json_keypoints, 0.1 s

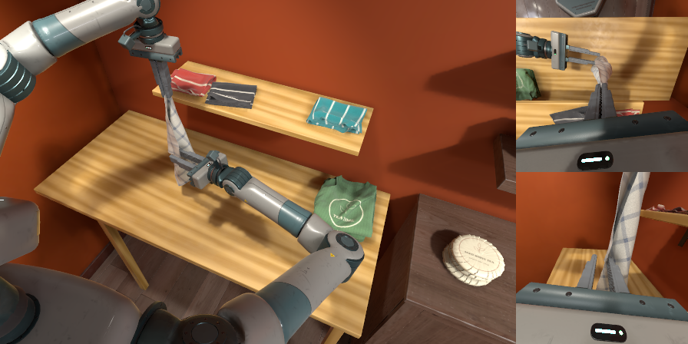R 663 69 245, 40 90 -17, 91 -41 -1, 24. L 712 83 454, 5 -1 -100, 7 100 -1, 2. Base. Camera -9 -333 983, 66 13 -74, 21 -98 2
{"right": {"points": [615.5, -39.3, 265.4, 642.9, 77.8, 244.9, 683.6, 59.8, 244.7]}, "left": {"points": [706.0, 84.3, 574.2, 713.1, 94.1, 454.3, 711.5, 71.8, 454.5]}, "base": [0.0, 0.0, 0.000]}

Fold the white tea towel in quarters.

{"right": {"points": [617.6, -39.8, 265.3, 656.0, 72.4, 244.7, 674.7, 64.2, 244.6]}, "left": {"points": [706.0, 84.0, 574.3, 713.1, 92.8, 454.4, 711.6, 72.8, 454.5]}, "base": [-0.1, -0.2, 0.000]}
